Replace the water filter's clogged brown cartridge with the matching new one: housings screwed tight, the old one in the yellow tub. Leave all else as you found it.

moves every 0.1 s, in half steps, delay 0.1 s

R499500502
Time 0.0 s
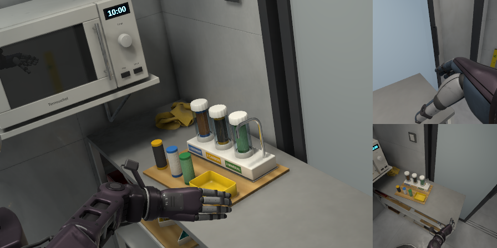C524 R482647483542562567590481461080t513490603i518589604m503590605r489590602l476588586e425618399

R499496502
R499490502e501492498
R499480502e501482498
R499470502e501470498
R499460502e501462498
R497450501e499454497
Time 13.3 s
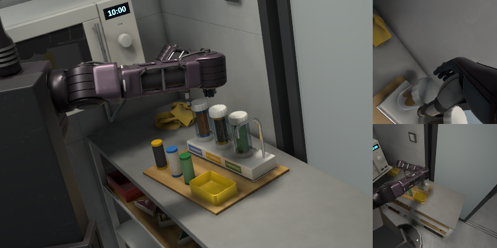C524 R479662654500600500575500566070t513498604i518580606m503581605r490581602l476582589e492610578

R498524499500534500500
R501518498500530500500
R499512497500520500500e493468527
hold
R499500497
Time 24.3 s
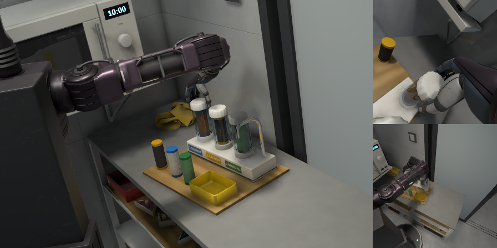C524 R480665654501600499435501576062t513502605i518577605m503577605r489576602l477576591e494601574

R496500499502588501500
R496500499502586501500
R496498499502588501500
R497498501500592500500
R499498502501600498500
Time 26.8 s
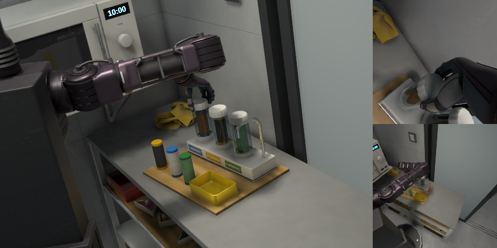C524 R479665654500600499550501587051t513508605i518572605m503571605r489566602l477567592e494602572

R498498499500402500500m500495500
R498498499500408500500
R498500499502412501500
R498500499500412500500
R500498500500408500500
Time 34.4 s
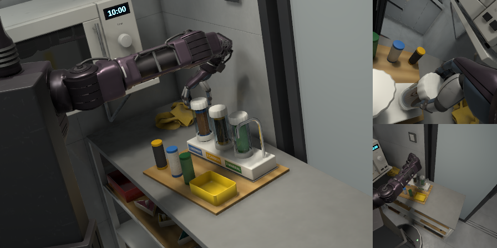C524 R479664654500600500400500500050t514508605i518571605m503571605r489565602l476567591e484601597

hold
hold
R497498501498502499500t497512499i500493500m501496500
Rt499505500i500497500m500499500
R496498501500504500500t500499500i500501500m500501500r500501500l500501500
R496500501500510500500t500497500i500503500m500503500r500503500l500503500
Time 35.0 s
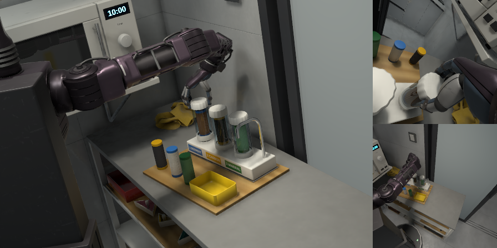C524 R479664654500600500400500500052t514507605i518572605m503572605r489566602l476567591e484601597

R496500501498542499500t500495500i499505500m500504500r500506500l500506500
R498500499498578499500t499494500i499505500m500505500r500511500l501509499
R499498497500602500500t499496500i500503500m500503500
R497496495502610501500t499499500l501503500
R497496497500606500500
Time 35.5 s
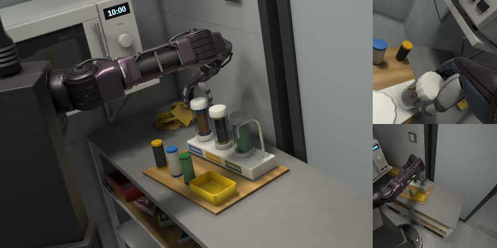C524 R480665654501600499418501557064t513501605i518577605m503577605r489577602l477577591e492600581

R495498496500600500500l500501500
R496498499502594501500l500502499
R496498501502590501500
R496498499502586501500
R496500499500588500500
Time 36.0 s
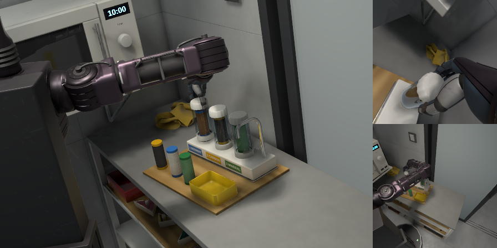C524 R479664654500600499480501598063t513501605i518577605m503577605r489577602l478577591e495601569

R497498501500594500500
R499498504501600498500
R501498504503608499500
R499498502503612499500
R500498500501614498500
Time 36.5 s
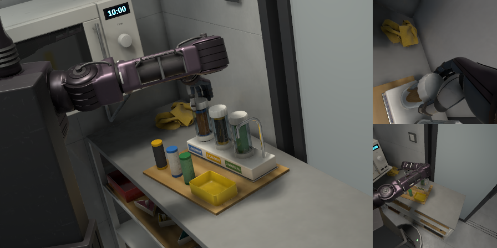C524 R479664654499600500559500581063t513501605i518577605m503577605r489577602l478576591e493599576

R498498499501594498500
R500500500501552498500
R498500499
hold
hold
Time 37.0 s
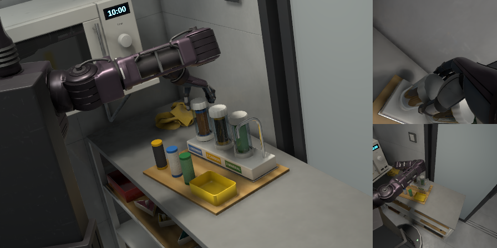C524 R479664654500600501587500550063t513501605i518577605m503577605r489577602l478576591e490598585

Rt500510500i500490500m500495500r500495500l499495501
R498500499498498499500l499495501
Rt500504500i500496500m500495500r500495500l499496500
R498498499500496500500t500497500i500502500m500495500r500495500l499500499
R498498499t500502500i500499500m500499500r500494500l499500498
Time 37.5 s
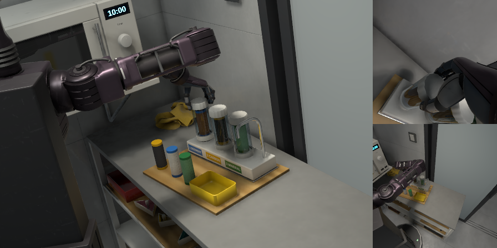C524 R479664654500600500586500551053t513506605i518572605m503572605r489572602l478568593e490598585

R498498499500490500500t500509500i499495500
R498498499499460502500t500515499i499492500m500497500r500498500
R499498497499424502500t500515498i500492499m500496499
R499498497499398502500t501515498i500491499m500495499r500499500l500499500
R499498497500390500500
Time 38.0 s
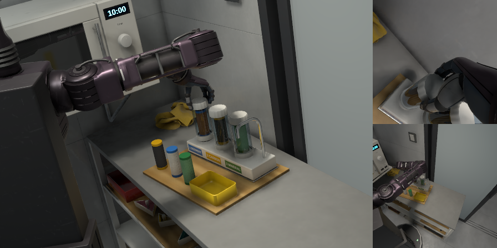C524 R479664654499600499565501576051t513508605i518572605m503571605r489567602l477569591e493600576

R501498498502392501500t500514499
R498498499502398501500t499514499
R498498499502406501500
R500498500500410500500
R500498500499412502500
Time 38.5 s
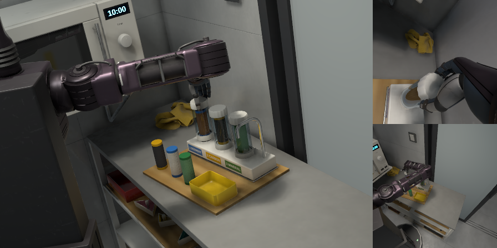C524 R479664654500600499487501599051t514508605i518572605m503571605r489566602l477567592e495602569

R500498500499408502500
R499498502501404503500
R497498501502396501500t497514499i500490500
R497498501502390501500
R497498501501408503500
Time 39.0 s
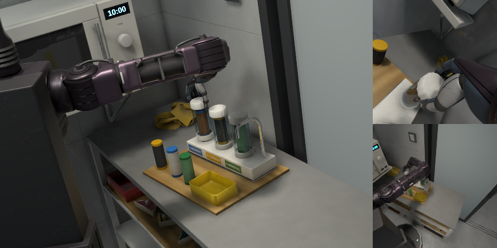C524 R479664654500600500416501554051t514508605i518572605m503571605r489566602l477567592e492602581

R496498501499436502500
R496498501500458500500
R496498499498466499500e483496539
R497498497498468499500
R498498499498468499500t502514498m501494499
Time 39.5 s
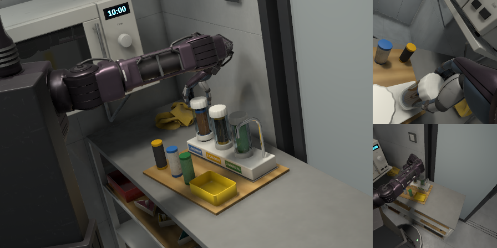C524 R479664654500600500402500519051t511508605i518571605m503572605r489566602l477567592e487603592

R494502498500468500500
R496498499500474500500
R499492497e480464527
R500490500e487468515
Re496488507
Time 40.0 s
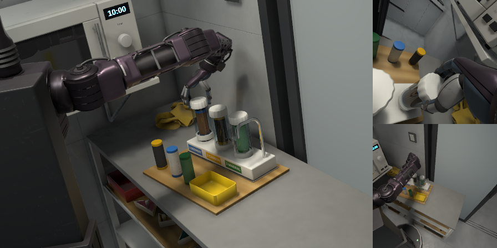C524 R479663654500600500400500499051t512508604i518571605m504571605r489566602l477567592e483598599

hold
hold
hold
hold
Rt502515499m500495499
R497496497
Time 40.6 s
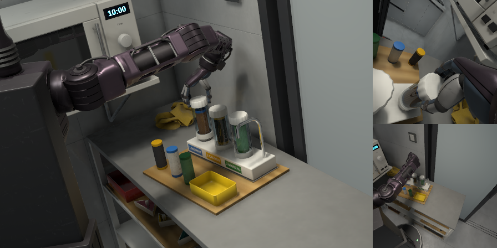C524 R479663654500600499400500499051t512508604i518571605m504571605r489566602l477567592e483598599

R497496495
hold
hold
hold
R496492499t501518498i499490499
R496484499500504500500t502522497i499488499m500494499
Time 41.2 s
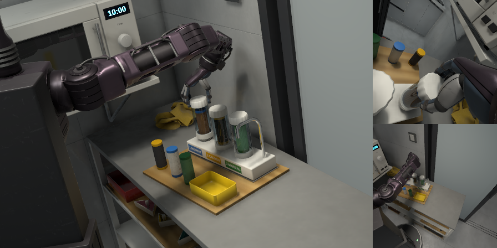C524 R479663654500600499400500500051t513508604i518571605m504571605r489566602l477567592e483597598

R496466499500514500500i499487499m500493499
R499448497500526500500t502524496i499485498m500491499r500498500l500498500
R499428497500542500500m500492499e531484439
R499416497500554500500
R499408497501562498500t501522497
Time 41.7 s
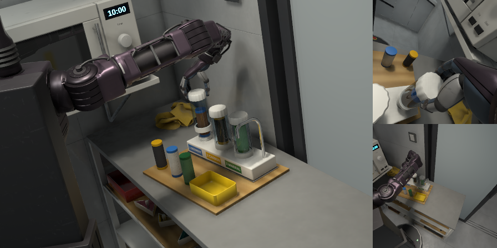C524 R479650654500600499403500524049t513509604i518571605m503569605r489565602l477566592e488594588

R494410498500562500500t501520497i500486499m500495499
R486416497500560500500t501519498i500488499
R474424496500558500500t501517498m501496500
R447448489500550500500t501516498i499489499m501497500
R421476484500540500500
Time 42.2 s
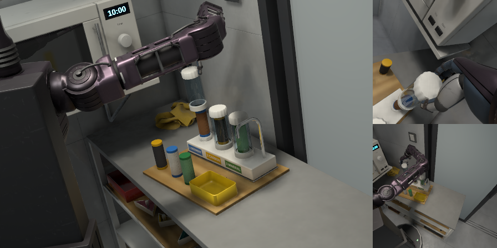C524 R475632653500600500425500566049t513509605i518572605m503569605r489564602l477566592e493592574

R403512480499530502500t500515498
R401540480499524502500i500488499
R417570483499518502500
R441592487499512502500
R469608492t501516498m500496499e502526507
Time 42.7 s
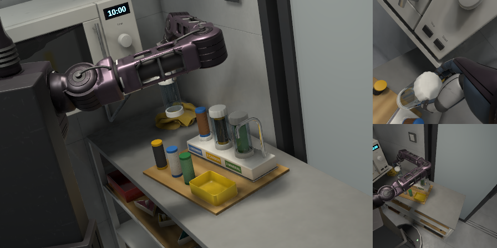C524 R455643649500600500439500579049t512508604i518572605m503569605r489564602l477566592e494596570

R487616496500502500500
R497620497
R499614497
R499598497
R496574499
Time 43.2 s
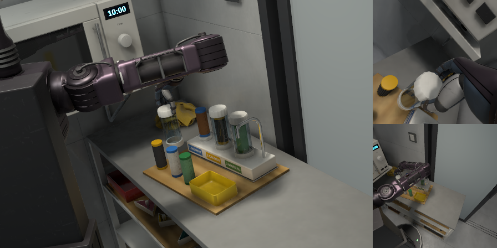C524 R454670649500600499440500580049t512508604i518572605m503569605r489564602l477565592e493601575

R498546499
R498524499t502517498i499488499
hold
R497504497
hold
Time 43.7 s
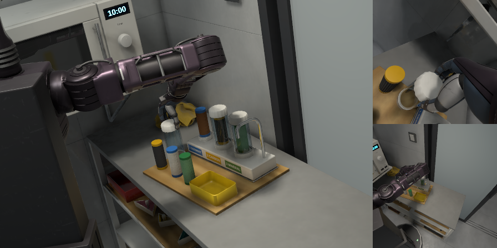C524 R454676649500600500440500580049t512508604i518571605m503569605r489564602l477565592e493602578

hold
Rt501508500i500494500m500498500
R497504497498498499500t501500500i500500501m500500501
R497504497498496499500t500498500i500502500m500502500r500502500l500502500
R496502499t500496500i500504500m500504500r500505500l500505500
R498490499500500500500t500494500i500506500m500507500r500512500l500510500
R498476499500504500500i500504500r500511500l501508500
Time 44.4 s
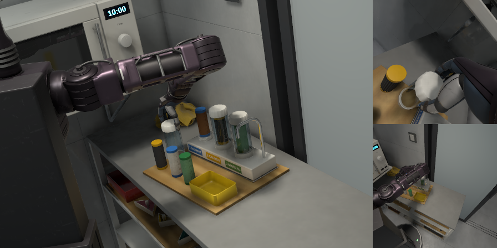C524 R454677649500600499438501579056t512505604i518575605m503572605r489568602l477569592e493602578

R504458499503504497500t501498500i500501500l500507499
R516448501508502490500l500503499
R538450506515500480500
R556462508523500470500
R574474512530500460500
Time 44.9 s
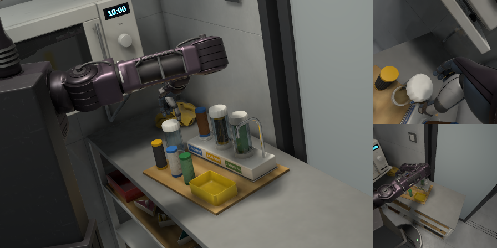C524 R459667650509599506440500580063t513502604i518577605m503577605r489577602l477578591e495601571

R580484512533500456500
R574502512530500460500
R560520509524500466500
R538540506516500478500
R518550504508500488500
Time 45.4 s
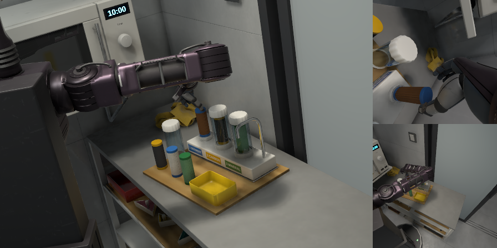C524 R478668653539587529440500580063t513502604i518577605m503577605r489577602l476578591e495604564

R506542502504498495500
R500526500
R498512499
hold
hold
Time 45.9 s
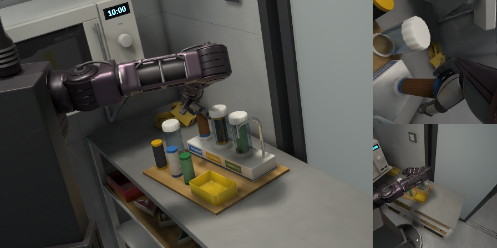C524 R479674654541586531439500580063t513502604i518577605m503577605r489577602l476578591e495604567

hold
hold
hold
R497500501
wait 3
Rt500507500i500495500m500494500r500494500l500496501
Rt500513500i500489500m500488500r500488500l500488501
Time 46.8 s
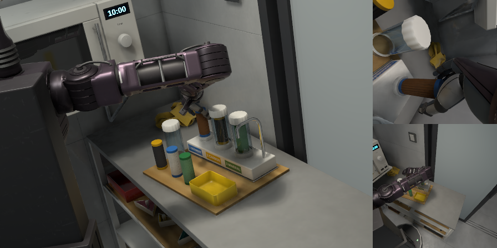C524 R479674654541586531440500580056t513505604i518574606m503574606r489574602l477575591e495604567

Rt500512500i500489500m500488500r500488500l500487501
Rt500511500i500489500m500488500r500488500l500489500
Rt500510500i500488500m500489500r500489500l500491500
Rt500508500i500494500m500494500r500495500l500496500
Rt500499500i499499500m500499500r500495500l500495500
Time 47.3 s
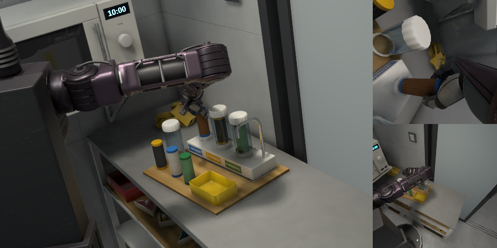C524 R479674654541586531440500580031t513517605i518561606m503559606r489558602l477560592e495604567

Rt500506499i499497499m501499499
Rt501512497i499494498m501497498
Rt501515496i500492498
R498498499m500496499
R498488499t501514497i500489498m500493499r500498500l500498500
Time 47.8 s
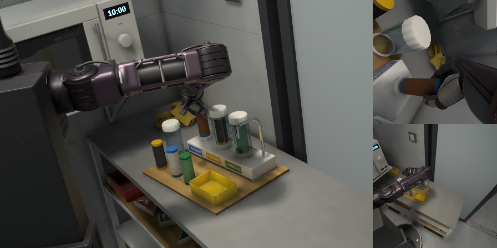C524 R479674654541586531440500580029t513519604i518561605m503560605r489555602l476557592e495604567

R498474499
R496454494
R493442483500498500500
R489444456500494500500
R484458429500488500500
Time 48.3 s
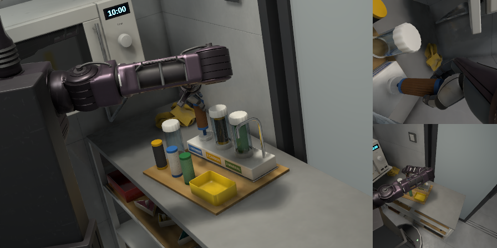C524 R478664651540586531438500579029t513518604i518560605m503559606r489553602l476555592e496604560

R478478400500484500500e497512389
R477490380500480500500
R482498370500480500500
R488500365500480500500
R495502368500480500500e452474366
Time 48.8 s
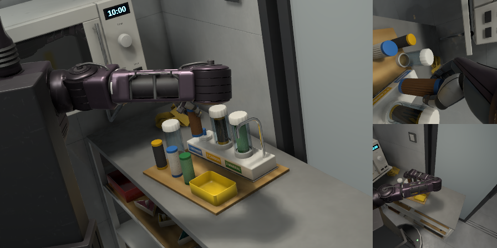C524 R474661623535586538427500569029t513518604i518560605m503559606r489553602l476555592e492605530

R502506368498478499500e443464374
R510516375498478499500
R519530380498480499500e427506396
R527548393500480500500e428540411
R529556406500480500500e439550436
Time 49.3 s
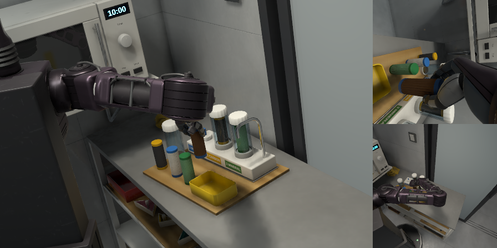C524 R477666594529586543417500555029t513518604i518560605m503559606r489553602l476555592e476604503

R523548432499486502500e465526467
R516536457497490501500e486502485
R507520479e499494497
R503508492e502494501
Rt499515497i500491498m500495498
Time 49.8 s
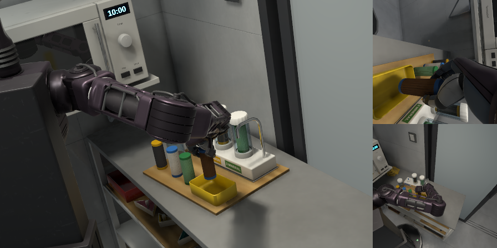C524 R481674584525586545412500548029t513518604i518560605m503559606r489553602l476555592e471607499

hold
hold
hold
hold
R499500504
Rt502515496i499491498
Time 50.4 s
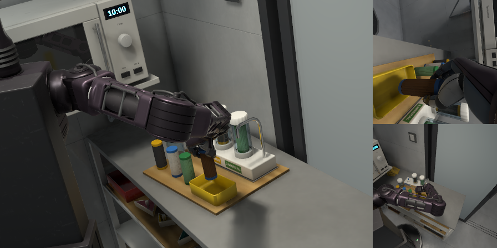C524 R481674584525586545413500548029t512518604i519560605m503559606r489553602l476555592e472607499

hold
hold
R499516504e508500507
R499536504e517504518
R500556506e517518518
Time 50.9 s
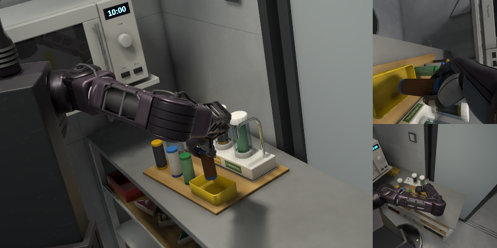C524 R481676584525586545413500549029t513518604i518561605m503559606r489553602l476555592e473607501

R500564506e513536519
R498552506501500498500e506536513
R497532501e502524507
R497514501e501508503
R497504501
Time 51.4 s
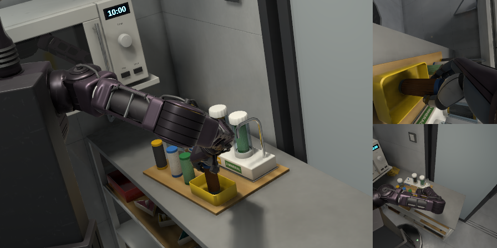C524 R481688585525586545413500549029t513518604i518561605m503559606r489553602l476555592e475613503

hold
hold
Rt501511498i500493499m500496499
R497500501500498500500t500504500i500498500m500499500
R497500501500496500500t500499500i500501500m500501500r500501500l500501500
R499498502t500497500i500503500m500503500r500504500l500504500
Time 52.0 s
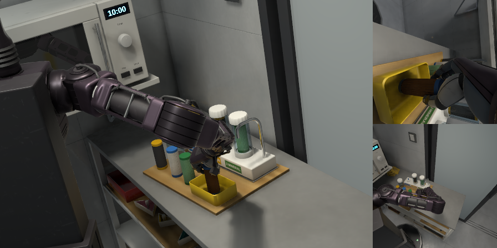C524 R481688585525586545412500548031t513517605i518561606m503560606r489554602l476555592e475613503

R499488502500500500500t500495500i500505500m500505500r500506500l500506500
R497476503500504500500t500489500i500511500m500512500r500514500l500518500
R494456504t500492500i500508500
R491440509r500511500l501510499
R480436527497498501500m500502500r500506500
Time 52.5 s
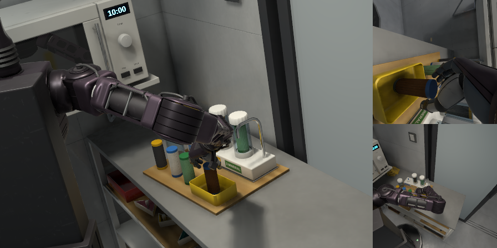C524 R481681585525586545413500549052t513507604i518572606m503572606r489568602l476573592e475608502

R465446549497494501500
R446464575496492501500m500500499
R432478591496490501500
R424490603495488503500
R421500604497488503500
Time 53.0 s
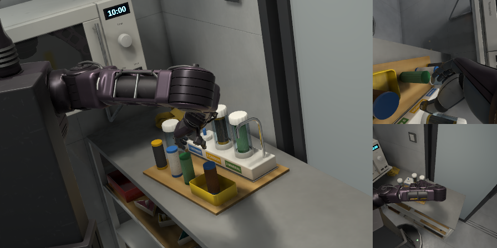C524 R467672604521588543409501542053t513506604i518572606m503572605r489572602l477574592e487597520

R421510598497490503500
R426516589497492503500
R441516569497494503500
R464512545499496502500
R480506521500498500500
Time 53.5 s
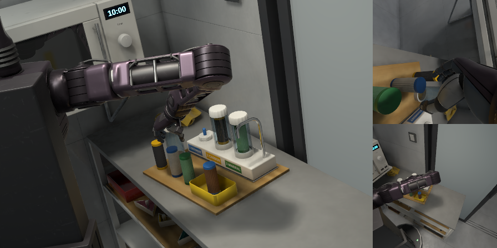C524 R454675621516589542407500536053t513506604i518572606m503572605r489572602l477574592e496599547

hold
R496500501
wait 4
R496500499
hold
R496500499
hold
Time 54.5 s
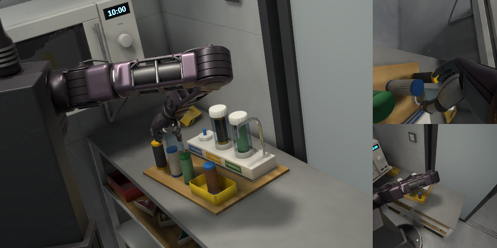C524 R453676621516589542407500536053t513506604i518572606m503572605r489572602l477574592e496600548

hold
R496514499
R496530499
R496550499
R498560499
R498554499
